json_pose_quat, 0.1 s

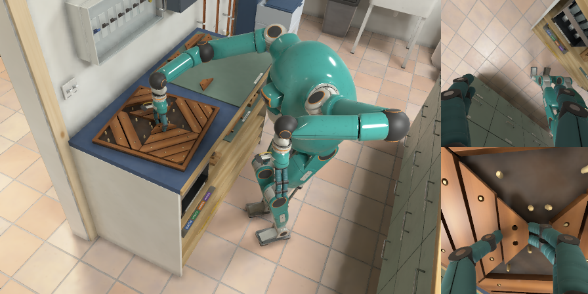R 606 -116 42, -2 6 -100, 18 -98 -6, 38, tips 0 -27 145, 12 28 146, -12 28 146. L 301 415 225, 0 -1 -100, 0 -100 1, 126, tips 0 75 145, 12 -74 147, -12 -74 147. Base. Camera 750 1151 1209, -23 -66 -71, -96 26 6
{"right": {"position": [0.606, -0.116, 0.042], "rotation": [0.031, -0.995, -0.092, 0.006], "gripper": 0.038, "thumb": [0.000, -0.027, 0.145], "index": [0.012, 0.028, 0.146], "middle": [-0.012, 0.028, 0.146]}, "left": {"position": [0.301, 0.415, 0.225], "rotation": [0.003, 1.000, 0.000, 0.001], "gripper": 0.126, "thumb": [0.000, 0.075, 0.145], "index": [0.012, -0.074, 0.147], "middle": [-0.012, -0.074, 0.147]}, "base": [0.000, 0.000, 0.000]}

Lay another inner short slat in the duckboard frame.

{"right": {"rotation": [0.030, -0.995, -0.092, 0.006], "gripper": 0.023, "thumb": [0.000, -0.009, 0.139], "index": [0.012, 0.013, 0.143], "middle": [-0.012, 0.014, 0.143]}}
